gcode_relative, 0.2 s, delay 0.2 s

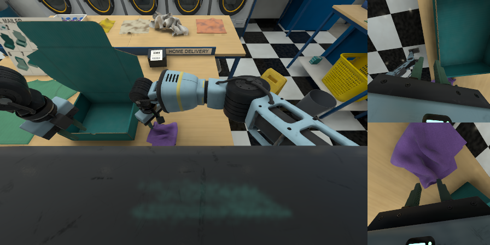R 422 139 51, 0 1 -100, -80 60 1, 40. L 316 372 170, 0 1 -100, 93 -36 -1, 27. Base. Head 0 60. Camera 131 0 561, 50 0 -87, 0 -100 0

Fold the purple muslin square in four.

T1 G91 G1 X-5.6 Y1.1 Z-11.0 A-0.5 B0.0 C4.0 S39.7
